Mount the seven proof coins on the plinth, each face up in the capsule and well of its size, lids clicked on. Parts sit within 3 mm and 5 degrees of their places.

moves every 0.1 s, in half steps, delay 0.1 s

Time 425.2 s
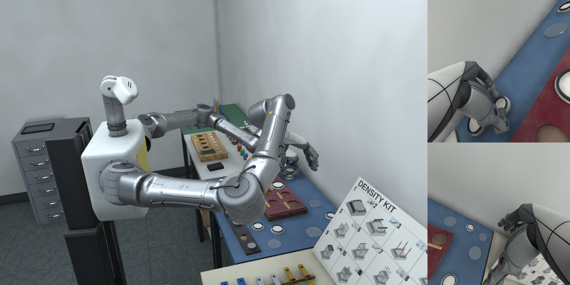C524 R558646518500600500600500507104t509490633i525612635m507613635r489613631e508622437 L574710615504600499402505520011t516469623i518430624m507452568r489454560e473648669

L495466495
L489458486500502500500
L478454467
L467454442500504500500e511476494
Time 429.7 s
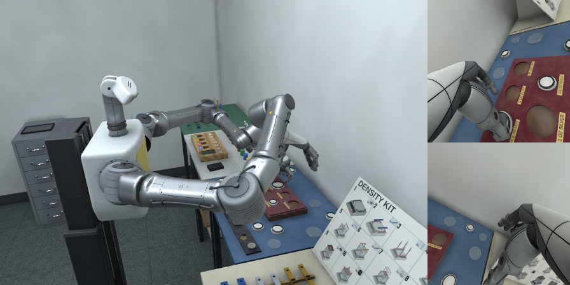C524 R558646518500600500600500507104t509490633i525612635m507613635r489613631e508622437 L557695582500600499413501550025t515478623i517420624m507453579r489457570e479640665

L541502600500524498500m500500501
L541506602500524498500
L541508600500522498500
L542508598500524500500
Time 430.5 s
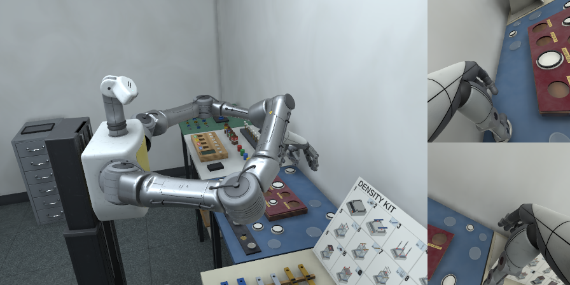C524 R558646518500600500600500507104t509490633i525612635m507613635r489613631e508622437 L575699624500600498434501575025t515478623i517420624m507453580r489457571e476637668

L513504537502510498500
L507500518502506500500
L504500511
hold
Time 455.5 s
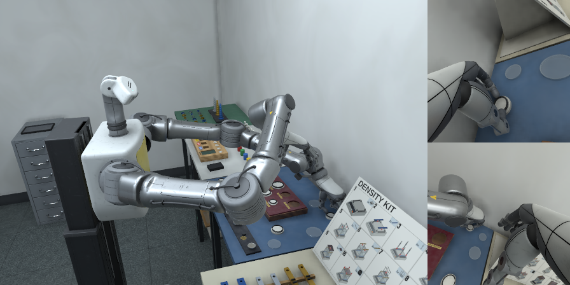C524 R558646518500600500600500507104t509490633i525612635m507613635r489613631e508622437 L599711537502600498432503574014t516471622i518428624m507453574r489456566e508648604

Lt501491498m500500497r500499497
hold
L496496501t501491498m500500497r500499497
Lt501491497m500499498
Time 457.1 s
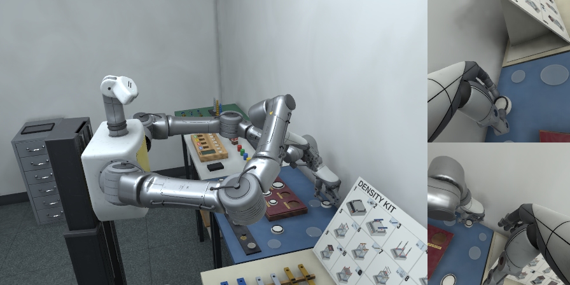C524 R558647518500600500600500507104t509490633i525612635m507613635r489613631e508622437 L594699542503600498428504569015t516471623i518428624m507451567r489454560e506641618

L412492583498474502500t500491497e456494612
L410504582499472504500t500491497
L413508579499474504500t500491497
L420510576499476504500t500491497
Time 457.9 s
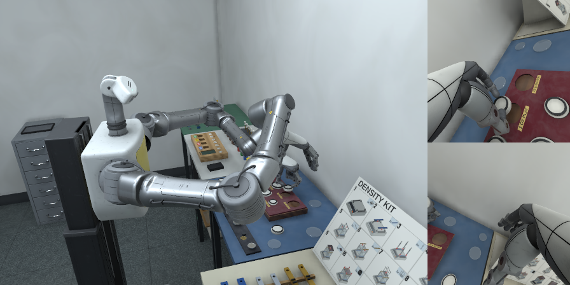C524 R558646518500600500600500507104t509490633i525612635m507613635r489613631e508622437 L563698571504600496410505542015t516471622i518428624m507451567r489454560e487642657

L491502506t500491498
L495500503t500491497
Lt500491497
Lt500491497
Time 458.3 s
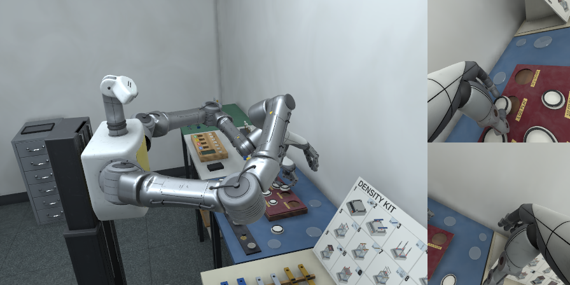C524 R558646518500600500600500507104t509490633i525612635m507613635r489613631e508622437 L561699573503600496408504540015t516471623i518428624m507451567r489454560e485642659

Lt500491497
Lt500491497
Lt500491497
Lt500491497
Lt500491497
L500498498t500491497
Lt500491497
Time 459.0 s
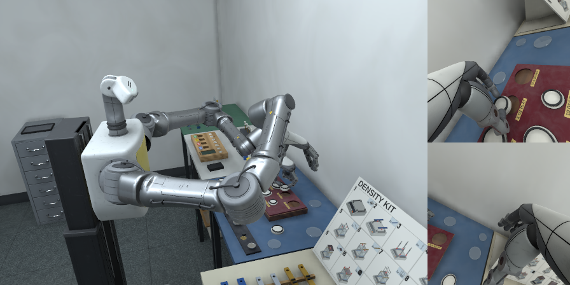C524 R558646518500600500600500507104t509490633i525612635m507613635r489613631e508622437 L561699573503600497409504540015t516471622i518428624m507451567r489454560e485642659

L498498498t500491498
Lt500491498
Lt500491497
L498500498t500491497
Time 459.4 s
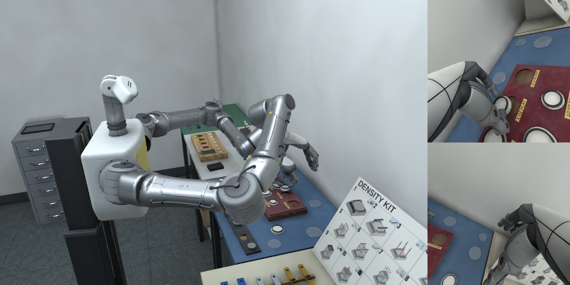C524 R558646518500600500600500507104t509490633i525612635m507613635r489613631e508622437 L561699573503600497409504540015t516471623i518428624m507451567r489454560e485643658

L498508489502500500500t500491497i502509497
L496518481504500501500t500491497
L497522483504500499500t500491497
L498520489t500491498i501509497
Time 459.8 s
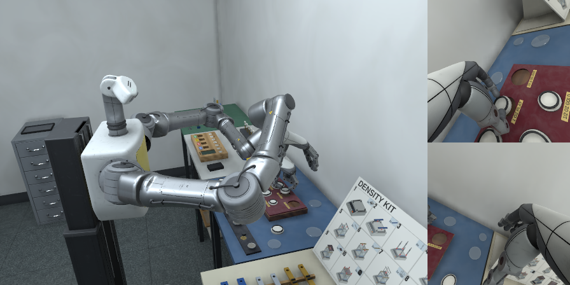C524 R558646518500600500600500507104t509490633i525612635m507613635r489613631e508622437 L561701571503600498409503540015t516471622i518428624m507451567r489454560e486644657

L497514495t500491498
L496510499t500491498
L498506502t500491498
L498506500t500491498
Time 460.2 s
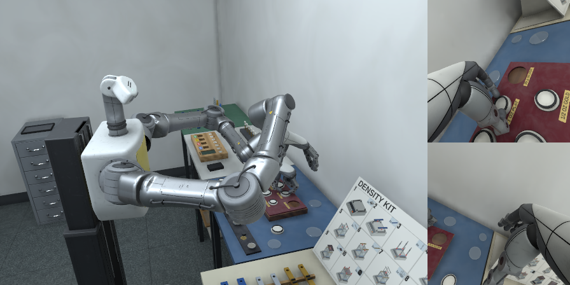C524 R558646518500600500600500507104t509490633i525612635m507613635r489613631e508622437 L561704570503600499408503540014t516470622i518428624m507451567r489454560e487647655

Lt500491497
Lt500491497
Lt500491497
Lt500491498
L498500500t500494498i501507497
L498498500t500498499i500502499
L498496500t500501500i500499500
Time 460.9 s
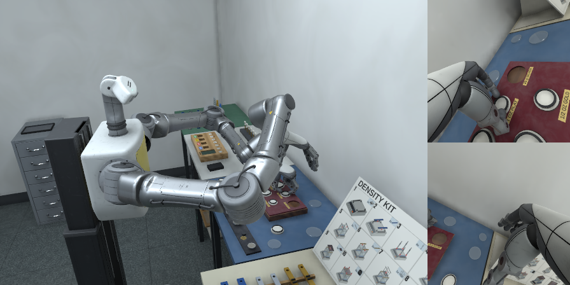C524 R558646518500600500600500507104t509490633i525612635m507613635r489613631e508622437 L561705570503600499409504540015t516471622i518428624m507451567r489454560e487647655

L498490500
L496482497t500501500i500498500
L494472489500498500500t500503500i500497500m500501504r500501503
L487464475t499506500i499495500m500502507r500501506e515480485
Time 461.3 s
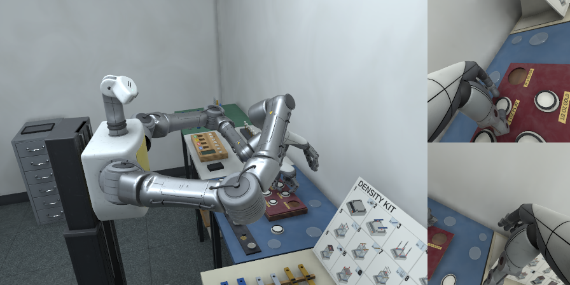C524 R558646518500600500600500507104t509490633i525612635m507613635r489613631e508622437 L561703570503600499408503540016t516471622i518427624m507451567r489454560e487646655

L477466442502496502500t499505500m500502508r500501506e529482465
L468472414502494500500m500501508r500501506e539494447
L462484395500494500500r500501505e544510431
L462494393500494500500m500500504r500502504e544516423
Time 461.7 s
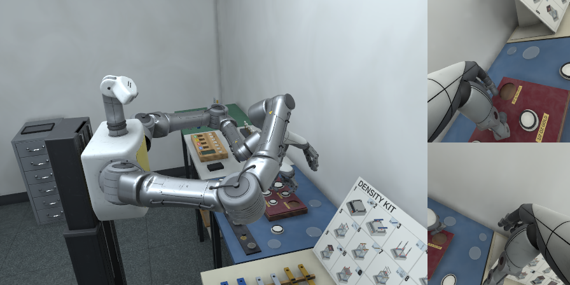C524 R558646518500600500600500507104t509490633i525612635m507613635r489613631e508622437 L556697557503600499407503537022t515477622i517422624m507454577r489455568e492643649

L460504392500494502500r500501502e544518413
L461508397500494500500
L464512403500494500500
L468514414500494500500
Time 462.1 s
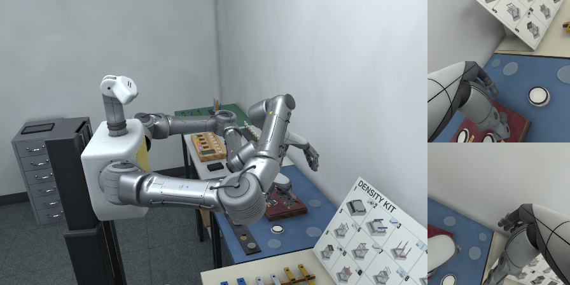C524 R558646518500600500600500507104t509490633i525612635m507613635r489613631e508622437 L549698535502600499406502533023t515477622i517422624m507453580r489457571e500647633

L476510438
L483506462500498500500
L490504480
L494502489
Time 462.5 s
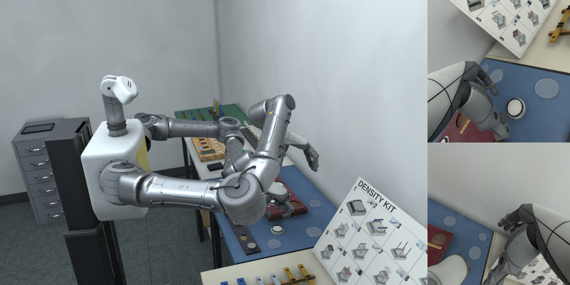C524 R558646518500600500600500507104t509490633i525612635m507613635r489613631e508622437 L545700523502600500405502530023t515477622i517422624m507453580r489457571e504650620

hold
hold
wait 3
L497498504
hold
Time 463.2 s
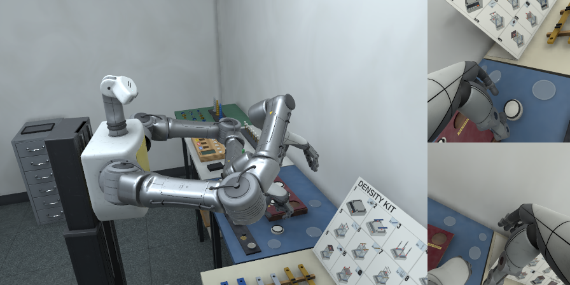C524 R558646518500600500600500507104t509490633i525612635m507613635r489613631e508622437 L545700522502600500405502530023t515477622i517422624m507453580r489457571e505651619

hold
hold
L498516498
L499534494e498520489
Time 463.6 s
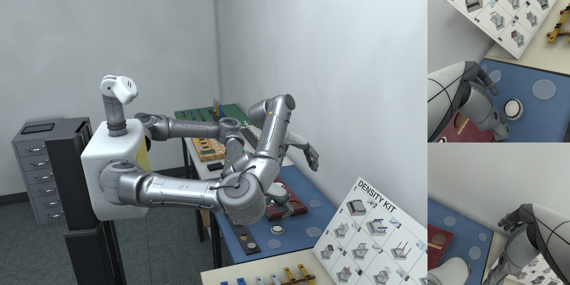C524 R558646518500600500600500507104t509490633i525612635m507613635r489613631e508622437 L544701522502600500405502530023t515477622i517422624m507453580r489457571e505651619

L499544494e498522489
L499538496
L498528498
L498516500
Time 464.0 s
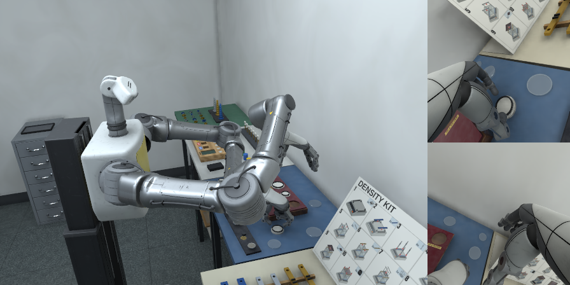C524 R558647518500600500600500507104t509490633i525612635m507613635r489613631e508622437 L545709521502600500405502530023t515477622i517422624m507453580r489457571e504655617

L498510502
L498506502
hold
L498500502
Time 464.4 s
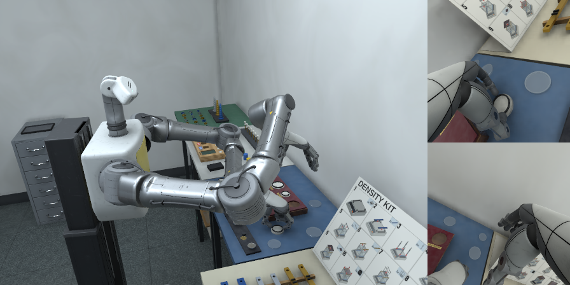C524 R558646518500600500600500507104t509490633i525612635m507613635r489613631e508622437 L545711521502600500405502530023t515477622i517422624m507453580r489457571e504657617

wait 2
Lt500498500i500503499
Lt501495500i501506500
hold
Lt500498500i500502500
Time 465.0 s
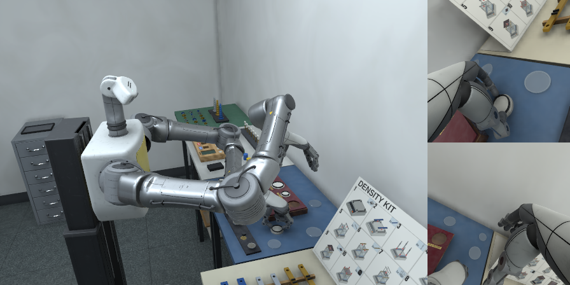C524 R558646518500600500600500507104t509490633i525612635m507613635r489613631e508622437 L545711521502600500405502530019t516475622i517425624m507453580r489457571e504657617

Lt500497499i500503498
Lt501494498i501506497m500500497r500500498
Lt500493498i501507497r500500497
Lt500492498i501508497m500500496r500500497
Lt500494499i501506498m500500497r500500497
Lt500496499i500504499m500500497r500500497
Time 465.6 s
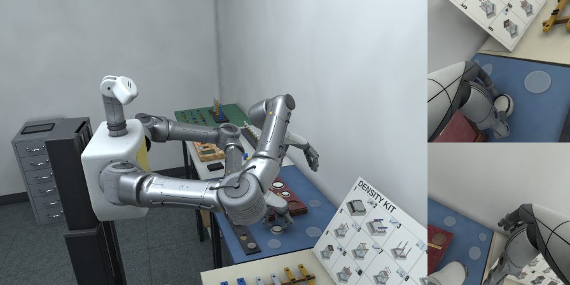C524 R558646518500600500600500507104t509490633i525612635m507613635r489613631e508622437 L545711521502600500405502530019t516475622i517425624m507453576r489457568e504657617

Lm500500497r500500497
Lm500500497r500499498
Lm500499498
hold
L498496502
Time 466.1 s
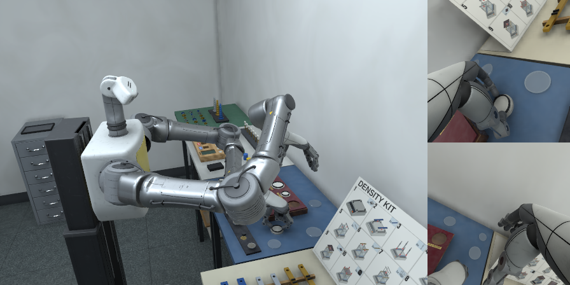C524 R558646518500600500600500507104t509490633i525612635m507613635r489613631e508622437 L545711521502600500405502530019t516475622i517425624m507453572r489456564e504657617

L498494502
L498492502
L498492502
L498488502
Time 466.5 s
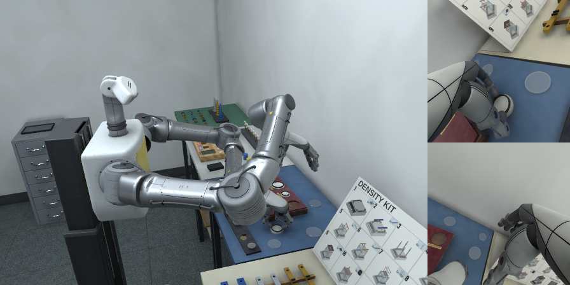C524 R558646518500600500600500507104t509490633i525612635m507613635r489613631e508622437 L545711521502600500405502530019t516475622i517425624m507452572r489456564e504657617

L498484502
L500478502
L500472502
L502460509500498500500
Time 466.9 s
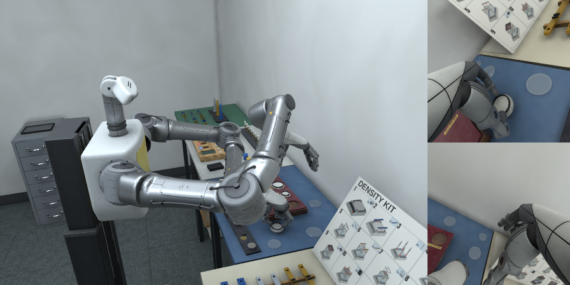C524 R558646518500600500600500507104t509490633i525612635m507613635r489613631e508622437 L545708521502600500405502530019t516475622i517425624m507452572r489456564e504656617

L508452520
L524452543500496500500e497466536
L541460569498494500500e492464551
L554474590498492500500
